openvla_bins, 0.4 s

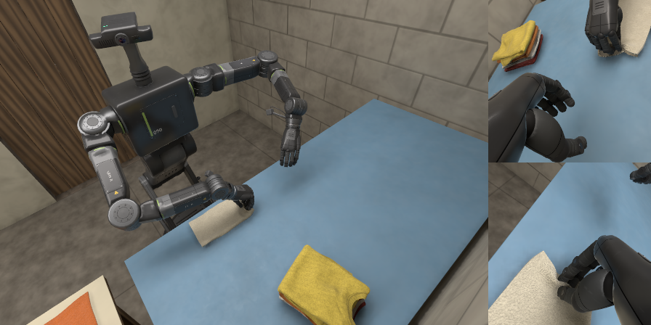R -4 173 1115, 9 72 69, 82 -44 36, 1, tips 15 35 125, 22 51 126, 5 52 126, -13 47 122, -28 49 109. L 172 -17 1129, 0 71 70, 21 -69 69, 46, tips 15 -16 124, 21 -77 125, 4 -78 125, -13 -77 122, -27 -80 109. Base. Camera 1712, -9 -72 -69

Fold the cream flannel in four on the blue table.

123 118 115 129 129 127 0 128 128 128 128 128 128 128 128 128 128 128 128 128 128 128 128 128 128 128 128 128 122 128 128 128 128 128 128 128 128 128 128 128 128 128 128 128 128 128 128
